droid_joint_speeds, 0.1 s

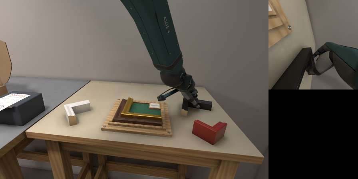R joints 29 73 71 -24 -43, 715 -382 25, 21 -59 -78, 98 7 21, 22, tips 15 21 124, 16 73 126, 6 43 74. Torso joints 730. Camera 98 -302 296, 89 28 -36, 31 -95 2

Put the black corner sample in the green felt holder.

[-0.01, -0.20, 0.08, 0.26, 0.41, 0.74, 0.000, 0.000, 0.000, 0.000, 0.000, 0.000, 0.000, 0.000, 0.000, 0.000]
